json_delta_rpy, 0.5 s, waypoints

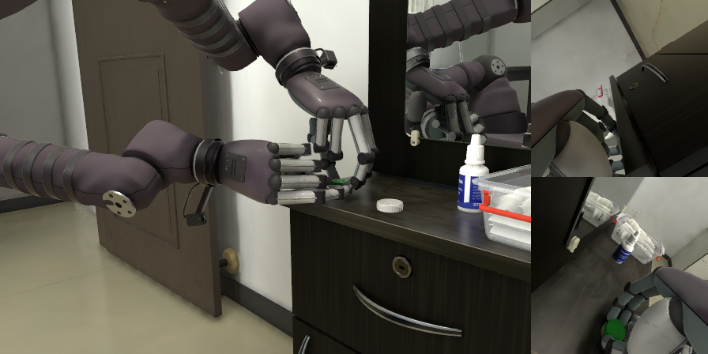R 694 -405 639, 1 -5 -100, -35 -94 5, 19, tips 17 27 139, 24 60 141, 5 63 141, -10 36 58, -23 36 52. L 665 -406 636, 75 -65 -13, 66 75 0, 22, tips 16 -15 139, 15 -68 141, 7 -35 74, -9 -33 64, -22 -33 58. Camera 92 -680 789, 81 54 -21, 55 -84 -4

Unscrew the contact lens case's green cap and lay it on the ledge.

{"right": {"position": {"x": -0.9, "y": 4.1, "z": -0.6}, "rotation": {"roll": 0.6, "pitch": -0.1, "yaw": 2.2}, "grip": 0.04, "thumb": {"thumb_x": -3.5, "thumb_y": 46.0, "thumb_z": -23.0}, "index": {"index_x": -4.6, "index_y": -26.9, "index_z": -13.0}, "middle": {"middle_x": -0.2, "middle_y": -30.3, "middle_z": -17.9}, "ring": {"ring_x": 0.0, "ring_y": 0.0, "ring_z": -0.1}, "little": {"little_x": 0.0, "little_y": 0.0, "little_z": -0.1}}, "left": {"position": {"x": -1.0, "y": -3.7, "z": -1.2}, "rotation": {"roll": 0.0, "pitch": 0.0, "yaw": -0.8}, "grip": 0.06, "thumb": {"thumb_x": -0.9, "thumb_y": -7.1, "thumb_z": -0.4}, "index": {"index_x": 0.5, "index_y": 6.4, "index_z": -1.9}, "middle": {"middle_x": 0.0, "middle_y": 0.0, "middle_z": 0.1}, "ring": {"ring_x": 0.0, "ring_y": 0.2, "ring_z": -0.1}, "little": {"little_x": 0.0, "little_y": 0.0, "little_z": 0.1}}}
